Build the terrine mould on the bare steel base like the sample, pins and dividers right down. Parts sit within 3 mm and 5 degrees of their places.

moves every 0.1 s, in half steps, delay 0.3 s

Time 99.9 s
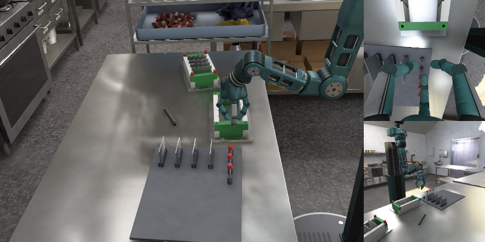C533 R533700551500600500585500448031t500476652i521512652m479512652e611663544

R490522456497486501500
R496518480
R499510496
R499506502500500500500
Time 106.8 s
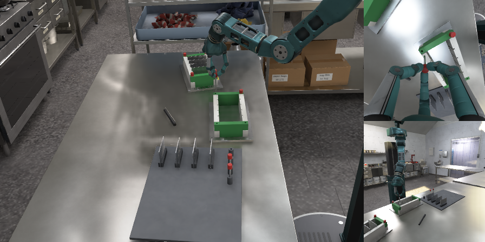C533 R522694633501600497543497410009t500489651i512507651m488507651e581645578

hold
R498502499
hold
R501500498
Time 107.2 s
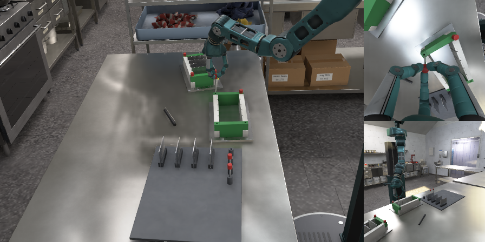C533 R522696635501600497542497409009t500489651i512507651m488507651e581644579

hold
hold
R500500500
R500504500
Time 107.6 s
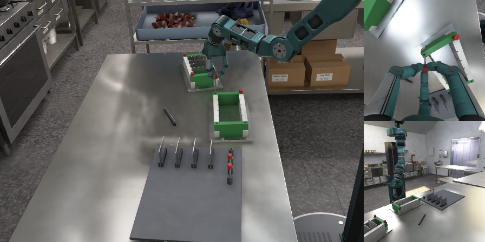C533 R522696634500600498542498409009t500489651i512507651m488507651e581644579

R499510502
R500512500
R500512500
R500512500
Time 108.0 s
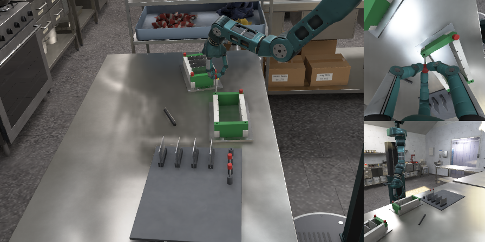C533 R522697634500600498542498409009t500489651i512507651m488507651e581644579

R500512500
R500512500
R501512498
R501512498t500516491i477488485m522489485
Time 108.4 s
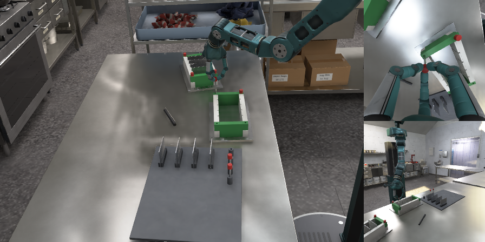C533 R522699635500600497542498409009t500489651i512507651m488507651e581644579

R499512497i477488485m522489485
R498512499i477488485m522489485
R500510500i477488485m522489485
R500510500i477488485m522489485
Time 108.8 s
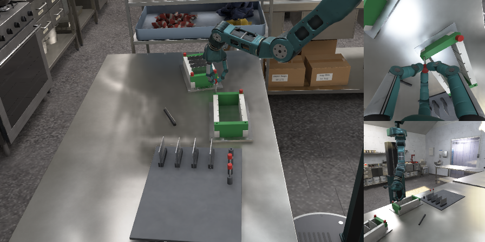C533 R522702634501600498542498409009t500489651i512507651m488507651e581644579

R501512498i477488485m522489485
R500512500i477488485m522489485
R500512500i477488485m522489485
R500512500i477488485m522489485
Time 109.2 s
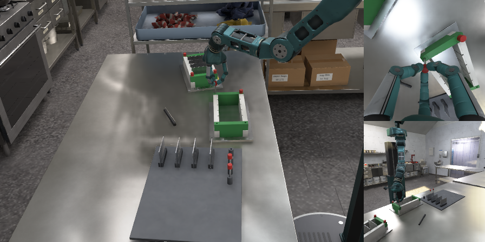C533 R522705634501600497542497409009t500489651i512507651m488507651e581644579

R500512500i477488485m522489485
R500510500i477488485m522489485
R500510500i477488484m522489485
R500512500i477488484m522489485
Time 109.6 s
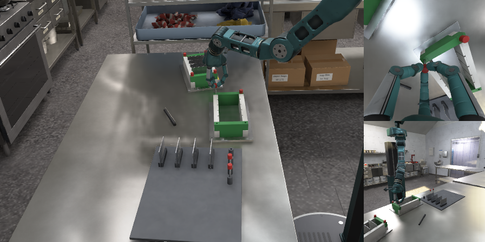C533 R522707634501600497542497409009t500489651i512507651m488507651e581644579

R500512500i477488485m522489485
R500512500i477488485m522489485
R500512500i477488484m522489485
R500510500i477488484m522489485
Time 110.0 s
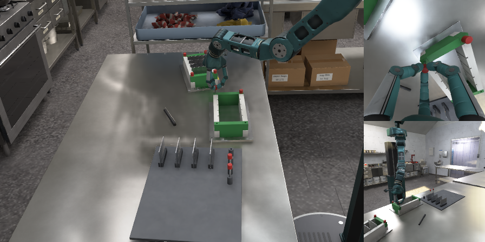C533 R522710634500600497542498409009t500489651i512507651m488507651e580644579

R501510498i477488484m522489485
R500512500i477488484m522489485
R500512500i477488484m522489485
R500512500t500515491i477488484m522489485
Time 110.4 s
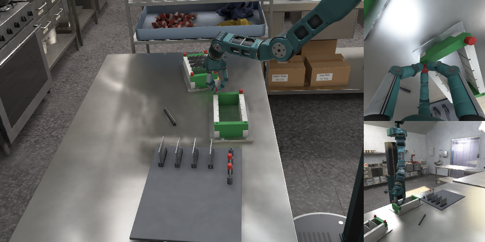C533 R522712634501600497542498409009t500489651i512507651m488507651e580644579

R500510500i477488484m522489485
R500506500i477488484m522489485
Ri477488484m522489485
Ri477488484m522489485
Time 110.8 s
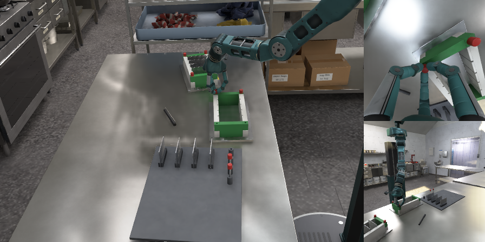C533 R522715634501600497542497409009t500489651i512507651m488507651e580643579

Ri477489484m522489485
Rt500512494i482491489m517492490
Rt500504498i494497497m506497497
Rt500499500i501500500m499500500
Rt500499500
Rt500498500i501501500m499501500
Rt500498500i502501500m498501500
Rt500497500i502501500m498501500
hold
Rt500497500m499501500
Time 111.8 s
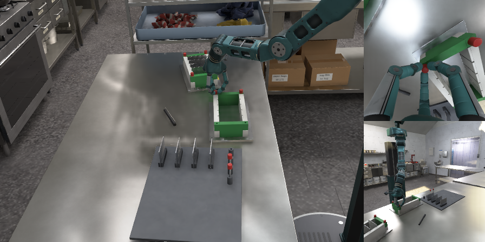C533 R522715634500600497542498409013t500487652i514508652m487508652e580643579

Rt500497500m498501500
Ri501501500
Rt500498501m499501501
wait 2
R500478500t500495500i504502501m496502500
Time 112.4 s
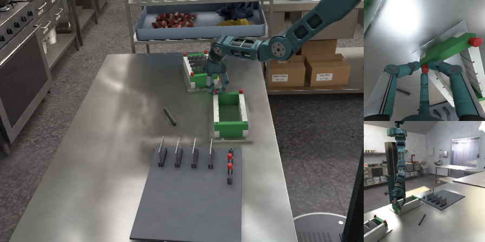C533 R522715634500600497542498409022t500481652i517510652m483510652e580643579

R500456494
R502444471500498500500
R504444440500494500500i502501500
R504456415500494500500
R504470398500494500500
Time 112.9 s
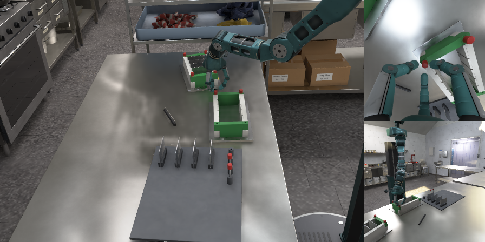C533 R522709633500600498542498409030t500476653i520511653m480511653e581644579

R505480389501492498500
R505486389501492498500
R506492392500494500500
R506494392498494499500
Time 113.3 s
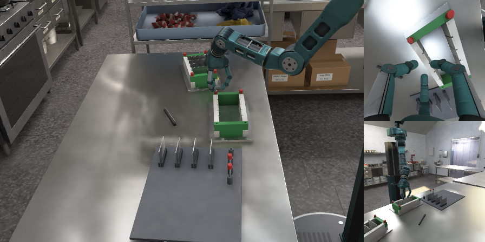C533 R523700615500600499546499411032t500476653i521512653m479512653e586652568

R506494392498492499500
R505496389500492500500
R505500389500492500500
R505502389498492499500
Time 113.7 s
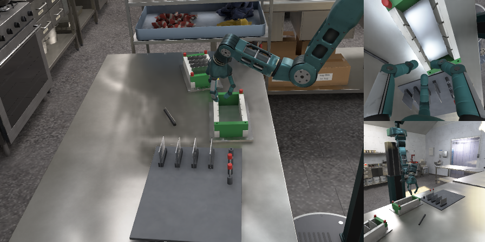C533 R524698592500600499550499414032t500476653i521512653m479512653e592657557

R504504391498492499500
R506506392500494500500
R506506392500494500500
R506508392500492500500
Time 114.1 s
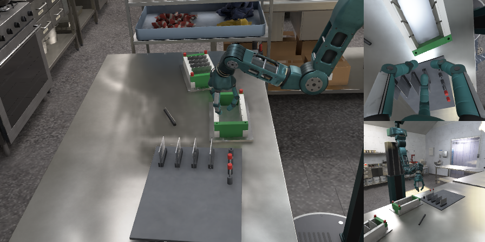C533 R525698568500600499555500417032t500476653i521512653m479512653e597660548

R505512389499492497500
R506516392499492497500
R504518398500494500500
R503520406499494502500
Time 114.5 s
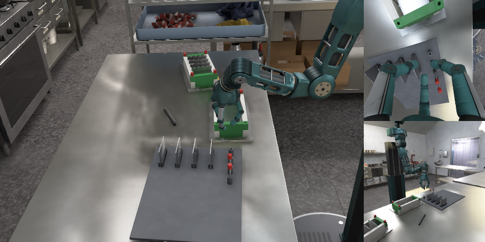C533 R526700545500600500560500420032t500476653i521512653m479512653e599661541

R503522431
R502522456498496499500
R501516479
R500510494
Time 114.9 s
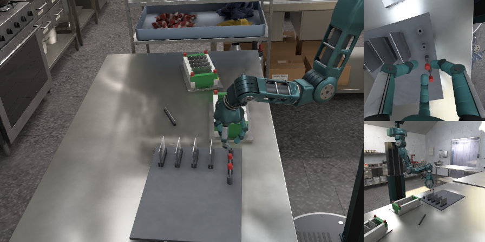C533 R527704524500600501563501423032t500476653i521512653m479512653e598660535

hold
R499504502
hold
R500500500
